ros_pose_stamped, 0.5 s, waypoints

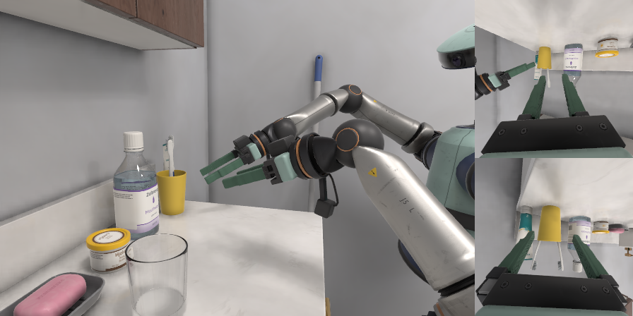R 655 77 94, 77 43 -46, -47 88 2, 80. L 533 256 139, 84 -39 -38, 37 92 -13, 34. Camera 397 789 285, 24 -95 -19, -97 -25 1
right_pose: {position: {x: 0.6552, y: 0.0768, z: 0.0938}, orientation: {x: -0.203, y: 0.832, z: 0.136, w: 0.499}}
right_gripper: {position: 0.0800}
left_pose: {position: {x: 0.5329, y: 0.2556, z: 0.1388}, orientation: {x: 0.123, y: 0.820, z: -0.157, w: 0.536}}
left_gripper: {position: 0.0336}

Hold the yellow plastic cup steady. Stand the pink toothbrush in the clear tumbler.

right_pose: {position: {x: 0.6781, y: 0.0820, z: 0.0847}, orientation: {x: -0.210, y: 0.805, z: 0.140, w: 0.537}}
left_pose: {position: {x: 0.6704, y: 0.1671, z: 0.1518}, orientation: {x: 0.123, y: 0.821, z: -0.157, w: 0.536}}
